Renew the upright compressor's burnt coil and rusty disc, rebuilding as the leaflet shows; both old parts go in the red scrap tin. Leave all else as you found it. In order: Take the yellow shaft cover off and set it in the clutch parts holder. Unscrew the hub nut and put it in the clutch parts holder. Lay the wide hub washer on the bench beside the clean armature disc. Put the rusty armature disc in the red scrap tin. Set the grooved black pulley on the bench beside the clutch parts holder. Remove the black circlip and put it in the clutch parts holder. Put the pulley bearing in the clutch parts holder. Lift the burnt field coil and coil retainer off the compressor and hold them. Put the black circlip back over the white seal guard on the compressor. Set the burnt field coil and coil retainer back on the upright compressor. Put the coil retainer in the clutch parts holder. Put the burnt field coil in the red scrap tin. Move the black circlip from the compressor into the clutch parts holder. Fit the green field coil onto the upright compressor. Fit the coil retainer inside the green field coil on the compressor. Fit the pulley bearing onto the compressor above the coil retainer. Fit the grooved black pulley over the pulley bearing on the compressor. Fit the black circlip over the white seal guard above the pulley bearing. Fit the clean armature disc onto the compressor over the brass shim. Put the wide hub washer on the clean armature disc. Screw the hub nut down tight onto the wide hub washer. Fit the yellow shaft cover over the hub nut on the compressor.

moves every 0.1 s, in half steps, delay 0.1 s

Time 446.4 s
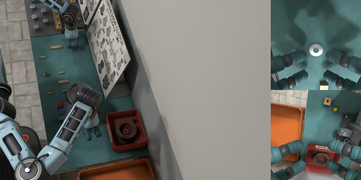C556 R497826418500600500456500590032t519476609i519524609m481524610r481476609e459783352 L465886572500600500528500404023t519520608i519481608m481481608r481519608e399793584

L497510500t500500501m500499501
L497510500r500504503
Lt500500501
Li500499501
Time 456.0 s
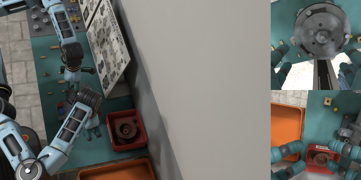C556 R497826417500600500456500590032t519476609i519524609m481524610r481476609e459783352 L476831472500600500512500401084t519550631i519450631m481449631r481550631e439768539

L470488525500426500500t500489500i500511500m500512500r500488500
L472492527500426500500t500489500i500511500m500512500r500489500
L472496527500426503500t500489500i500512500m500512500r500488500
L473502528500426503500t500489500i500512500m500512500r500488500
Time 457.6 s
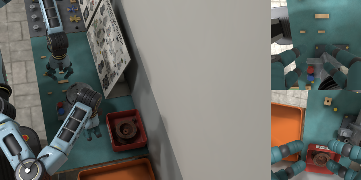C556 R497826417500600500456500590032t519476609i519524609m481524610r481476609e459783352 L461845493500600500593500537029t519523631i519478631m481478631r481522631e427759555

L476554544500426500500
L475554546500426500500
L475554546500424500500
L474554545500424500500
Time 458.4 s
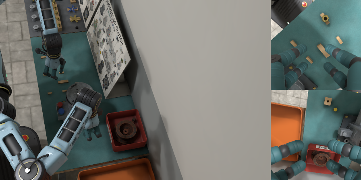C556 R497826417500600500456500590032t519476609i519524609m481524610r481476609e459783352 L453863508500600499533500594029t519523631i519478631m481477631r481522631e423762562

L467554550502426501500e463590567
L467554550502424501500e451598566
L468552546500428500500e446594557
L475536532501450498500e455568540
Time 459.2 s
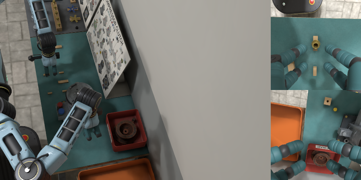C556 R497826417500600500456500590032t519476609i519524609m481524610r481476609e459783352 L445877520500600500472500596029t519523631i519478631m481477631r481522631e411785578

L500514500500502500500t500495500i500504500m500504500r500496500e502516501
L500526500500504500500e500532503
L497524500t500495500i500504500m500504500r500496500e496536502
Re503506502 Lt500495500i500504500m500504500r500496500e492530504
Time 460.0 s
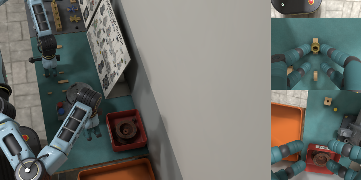C556 R497826417500600500456500590032t519476609i519524609m481524610r481476609e459783352 L445880520500600500473500596013t519513631i519485631m481484631r481515631e410791579

Lt500501500i500499500m500504500r500496500
Li500499500m500504500r500496500
Lt500501499m500504500r500496500
Lm500504500r500496500
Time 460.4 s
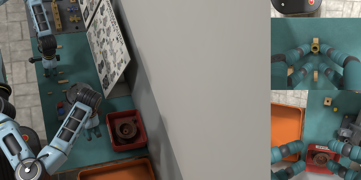C556 R497826417500600500456500590032t519476609i519524609m481524610r481476609e459783352 L445880520500600500473500596013t519513631i519484631m481489631r481511631e410793579

Lm500499500r500496500
Lr500496500
Li500501500m500501500r500499500
Lt500495498i500509497m500509497r500493497
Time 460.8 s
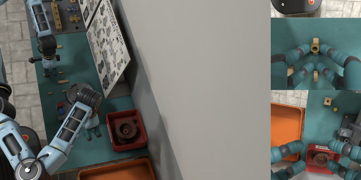C556 R497826417500600500456500590032t519476609i519524609m481524610r481476609e459783352 L445880520500600500473500596013t519513631i519484631m481489631r481506631e410793579

Lr500494497
L499494502i500509497m500508497r500494497
L501472498t500495499i500509497m500508497r500493497
L507446490t500494498i500510496m500509496r500492496
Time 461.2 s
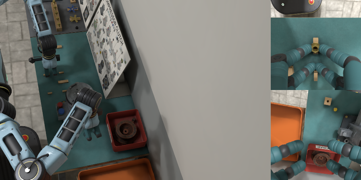C556 R497826417500600500456500590032t519476609i519524609m481524610r481476609e459783352 L446879520500600500473500596009t519512630i519486631m481493630r481505630e409792579

Re500500500 L518426474t500493497i500511496m500510495r500490495e518464491
L531416458t500492496i500512495m500512494r500489494e536458479
Re502500501 L546412444t500491497i500514495m500513494r500488494
L555410436t500491496i500515493m500514493r500487493
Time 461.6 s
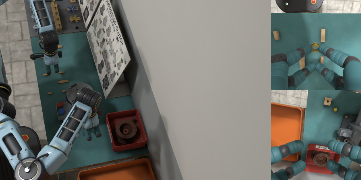C556 R496826417500600500456500590032t519476609i519524609m481524610r481476609e459783352 L449867515500600500473500596008t519511630i519487631m481494630r481505630e412787578

L558412431t500490496i500516493m500515492r500486492e562458446
L559410429i500518492m500516492r500484492e561444437
L558410428500502500500t500489495i500519491m500517491r500483491
L559410426t500488495i500520491m500518490r500482490
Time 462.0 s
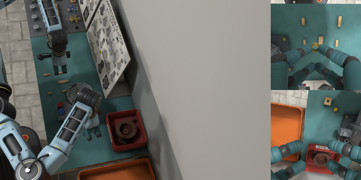C556 R497826417500600500456500590032t519476609i519524609m481524610r481476609e459783352 L460851503500600501473499596008t519511630i519487631m481494630r481505630e423780569

L560410427498502499500t500487494i500521490m500519489r500481489
L560412427t500486494i500522489m500521488r500480488
L561418426t500486493i500523488r500479487
L564428423t500485493i500524488m500522487
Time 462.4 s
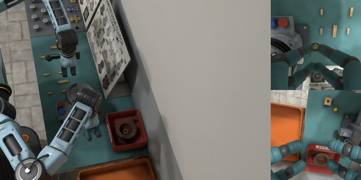C556 R497826417500600500456500590032t519476609i519524609m481524610r481476609e459783352 L473834489499600500474499597007t519510630i519487630m481494630r481505630e434772553

L569442419
L570462417
L564498423500502497500
L556526434
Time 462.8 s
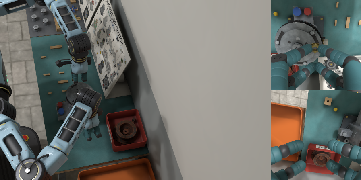C556 R497826417500600500456500590032t519476609i519524609m481524610r481476609e459783352 L486826474499600500475499597007t519510630i519487631m481494630r481505630e441770536

L536532459
hold
hold
hold
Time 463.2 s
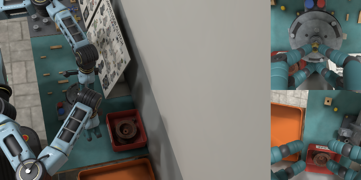C556 R497826417500600500456500590032t519476609i519524609m481524610r481476609e459783352 L491830469499600500475499597007t519510630i519487631m481494630r481505630e443773529

hold
hold
L496502502
L496506502
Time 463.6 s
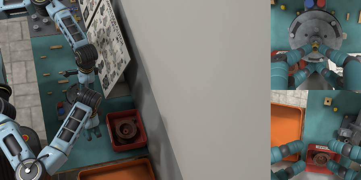C556 R497826417500600500456500590032t519476609i519524609m481524610r481476609e459783352 L491831469500600500475500597007t519510630i519487631m481494630r481505630e443773529

L496510502
L496512502
L496512502
L498512503
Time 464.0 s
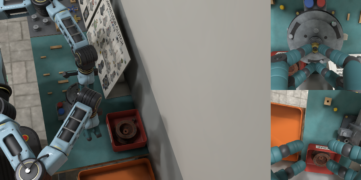C556 R497826417500600500456500590032t519476609i519524609m481524610r481476609e459783352 L490833469500600500475500597007t519510630i519487631m481494630r481505630e443774530

L499510502
L497508500500508500500
L498504499500518500500
L498502496500536500500
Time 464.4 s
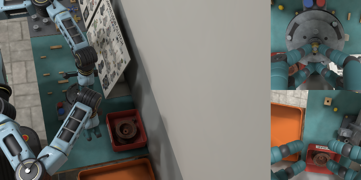C556 R497826417500600500456500590032t519476609i519524609m481524610r481476609e459783352 L490834469500600500478500597007t519510630i519487630m481494630r481505630e443774530

L499502492500556500500
L498502486500588500500
L495502482500614500500
L491500482500630500500
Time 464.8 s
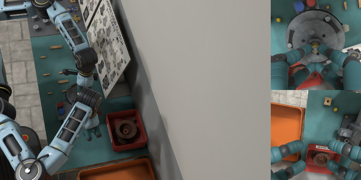C556 R497826417500600500456500590032t519476609i519524609m481524610r481476609e459783352 L491834467500600500516500599007t519510630i519487630m481494630r481505630e444775528

L488500482500636500500
L483502486500638500500
L479502488498638499500
L479502492498638499500
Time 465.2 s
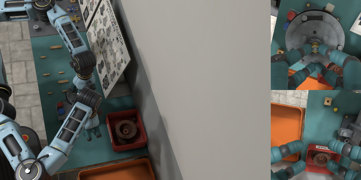C556 R497826417500600500456500590032t519476609i519524609m481524610r481476609e459783352 L488834463499600500589500547007t519510630i519487630m481494630r481505630e444778526

L476500496498638499500
L476502500500638500500
L477502506500638500500
L478502511500638500500
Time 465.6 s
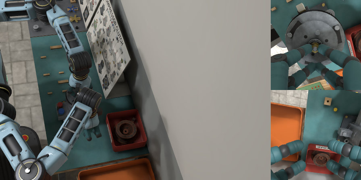C556 R497826417500600500456500590032t519476609i519524609m481524610r481476609e459783352 L485834463500600500597500475007t519510630i519487631m481494630r481505630e444779528

L480502515498638499500
L483502517498636499500
L486502520500636500500
L491502523500638500500
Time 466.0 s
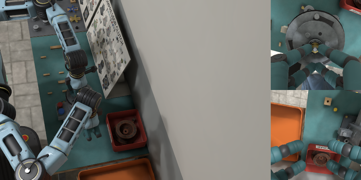C556 R497826417500600500456500590032t519476609i519524609m481524610r481476609e459783352 L482834465500600500546500411007t519510630i519487631m481494630r481505630e444780531

L496502524500638500500
L501502523499638502500
L504502522500636500500
L508502520500638500500
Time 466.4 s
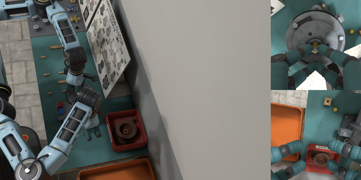C556 R496826417500600500456500590032t519476609i519524609m481524610r481476609e459783352 L481834469500600500455500410007t519510630i519487630m481494630r481505630e443782536

L512502518500638500500
L517502514502638501500
L518502510502636501500
L520502507500636500500
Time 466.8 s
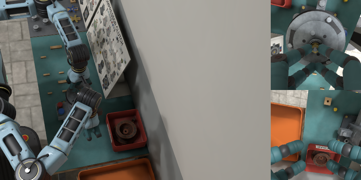C556 R497826417500600500456500590032t519476609i519524609m481524610r481476609e459783352 L484834472500600500407500463007t519510630i519487630m481494630r481505630e443783537

L519502504500630500500
L512502501500592500500
hold
L500502500
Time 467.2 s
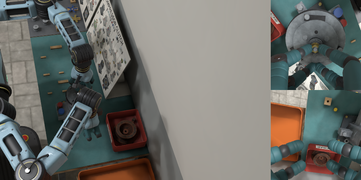C556 R497826417500600500456500590032t519476609i519524609m481524610r481476609e459783352 L487834472500600500405500531007t519510630i519487630m481494630r481505630e443784536

hold
hold
L499502502500496500500t500489495i500519491m500517491r500484491
L497502500500486500500t500496499i500507498m500506498r500494498
L492500501500446500500t500501500i500499500m500499500r500501500
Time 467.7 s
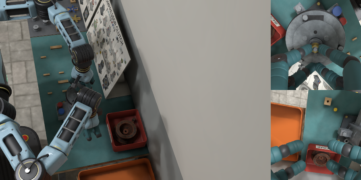C556 R497826417500600500456500590032t519476609i519524609m481524610r481476609e459783352 L487834472500600500406500533007t519510630i519487630m481494630r481505630e444784535

L484500501500402500500t500503500i500496500m500497500r500503500
L478502500500370500500t500504500i500494500m500495500r500505500
L476500496500358500500t500506500i500493500m500491500r500510500
L477500491500356500500t500506500i500496500
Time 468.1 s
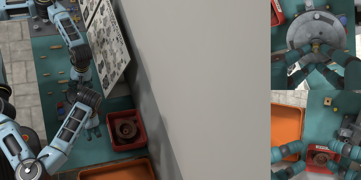C556 R497826417500600500456500590032t519476609i519524609m481524610r481476609e459783352 L485835472500600500403500476016t519515630i519483631m481490630r481509630e443783537

L479498488500358500500t500503501i500500501m500493501r500508501
L481498485500358500500t500500501
L485498482500358500500
L490500479500358500500t500499500i500501500
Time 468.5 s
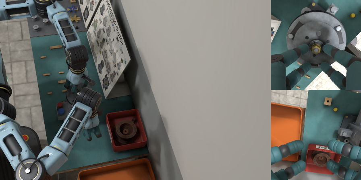C556 R497826417500600500456500590032t519476609i519524609m481524610r481476609e459783352 L482835470500600500446500416022t519519631i519481631m481483631r481517631e443782536

L495500479500358500500
L500498478500358500500
L507498480500358500500
L510498482498356499500
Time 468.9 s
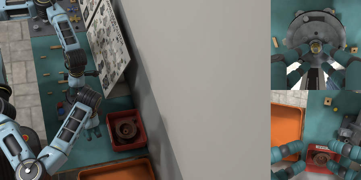C556 R497826417500600500456500590032t519476609i519524609m481524610r481476609e459783352 L481835466500600500529501404020t519518631i519482631m481482631r481518631e444781533

L513498485498358499500
L516498491500358500500
L518498495500358500500
L520498499500358500500
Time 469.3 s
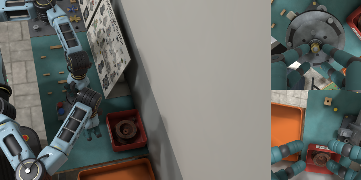C556 R497826417500600500456500590032t519476609i519524609m481524610r481476609e459783352 L484834463500600500592500461020t519518631i519482631m481482631r481518631e444780529

L519498504501358498500
L519500508501358498500
L515500513501358498500
L513498516500358500500
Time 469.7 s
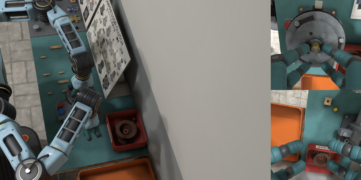C556 R497826417500600500456500590032t519476609i519524609m481524610r481476609e459783352 L488835464500600500584500554020t519518631i519482631m481482631r481518631e444778526

L510498521500358500500
L506498523500358500500
L501498523500366500500
L499498516498406499500
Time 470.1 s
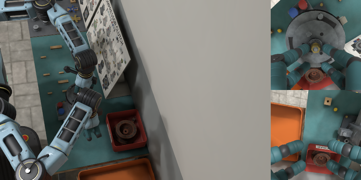C556 R497826417500600500456500590032t519476609i519524609m481524610r481476609e459783352 L490834467500600500524500597020t519518631i519482631m481482631r481518631e444777528

L499498509500452500500
L498498503
hold
hold
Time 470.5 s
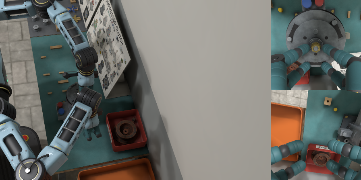C556 R497826417500600500456500590032t519476609i519524609m481524610r481476609e459783352 L491834468499600500482500598020t519518631i519482631m481482631r481518631e444776529

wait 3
L496498502
hold
hold
L495500504500486500500t500495500i500506500m500505500r500495500
L497500505500474500500
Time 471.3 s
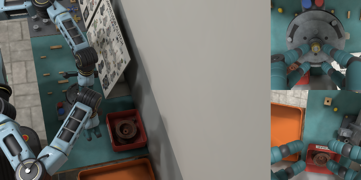C556 R497826417500600500456500590032t519476609i519524609m481524610r481476609e459783352 L490834468499600500482500598020t519518631i519482631m481482631r481518631e444776529

L497500505500476500500t500495500m500505500r500495500
Lt500495500i500501500m500506500r500494500
Lt500499500m500505500r500495500
L497500500498502499500m500506500r500494500
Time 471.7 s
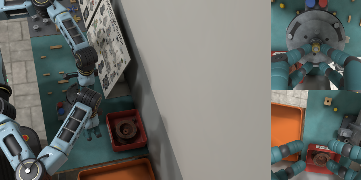C556 R497826417500600500456500590032t519476609i519524609m481524610r481476609e459783352 L490834469499600500470500596012t519514632i519486632m481488631r481512631e443775529

Lm500506500r500494500
Lt500498499i500503499m500501499r500499499
L497498500501502498500t500492497i500510496m500507496r500493496
hold
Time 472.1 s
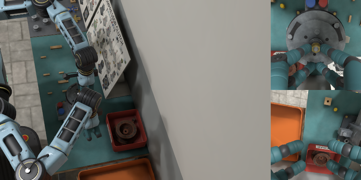C556 R497826417500600500456500590032t519476609i519524609m481524610r481476609e459783352 L490834469500600500471500596012t519514632i519486632m481493632r481507632e443775530

L497500500500506500500m500507497r500493497
L498500499500514500500t500493498i500510497m500507497r500493497
L498500496500530500500t500492497i500511496m500508496r500492496
L499500492500550500500i500512495m500510496r500490496
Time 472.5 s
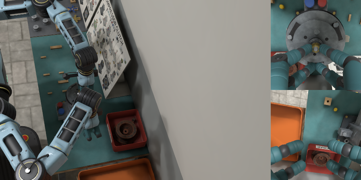C556 R497826417500600500456500590032t519476609i519524609m481524610r481476609e459783352 L490834469500600500475500597009t519512631i519487631m481494630r481506630e443775530

L496500488500584500500t500491496i500514494m500511495r500489495
L494500484500612500500
L489500480498630499500t500489495i500516493m500513493r500487493
L487500481498636499500i500517492m500514492r500486492
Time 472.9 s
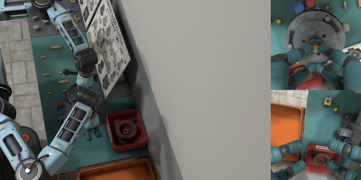C556 R497826417500600500456500590032t519476609i519524609m481524610r481476609e459783352 L490834466499600500529500596008t519512631i519487631m481494630r481506630e444777527

L481500485498640499500t500488495i500518492m500515492r500485492
L479500488500640500500t500487494i500519491m500516491r500484491
L476500493500640500500t500486494i500520490m500517490r500483490
L475500497500640500500i500521490m500518490r500482490
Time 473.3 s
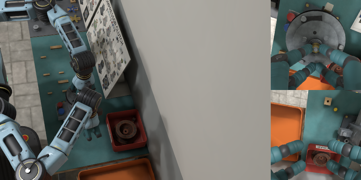C556 R497826417500600500456500590032t519476609i519524609m481524610r481476609e459783352 L488834464500600500586500551008t519512631i519488631m481495630r481505630e444778527

L474500502498638499500t500485493i500523489m500519489r500481489
L474500506498638499500t500484493i500524488m500520488r500480488
L478500511500638500500t500483492i500525487m500521487r500479487
L480500515500640500500
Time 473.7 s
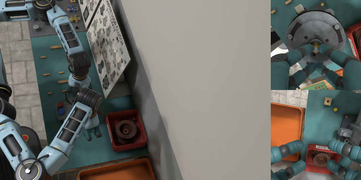C556 R497826417500600500456500590032t519476609i519524609m481524610r481476609e459783352 L484834463500600500591500460007t519512631i519488631m481495630r481505630e444780530

L482500519500640500500
L485500521500640500500
L491500523500638500500
L496500524500638500500
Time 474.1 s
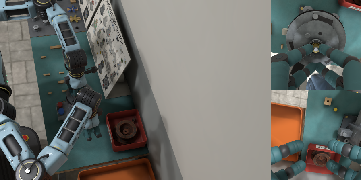C556 R497826417500600500456500590032t519476609i519524609m481524610r481476609e459783352 L481834466500600500540500408007t519511630i519488631m481495630r481505630e444781533

L501500523500638500500
L506500523500640500500
L510500521500640500500
L512500518500640500500
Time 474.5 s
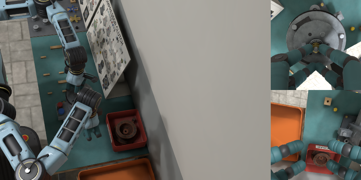C556 R497826417500600500456500590032t519476609i519524609m481524610r481476609e459783352 L481834469500600500458500409007t519511630i519488631m481495630r481505630e443782536

L517500514500640500500
L518500510500640500500
L519500504500638500500
L519500501500630500500
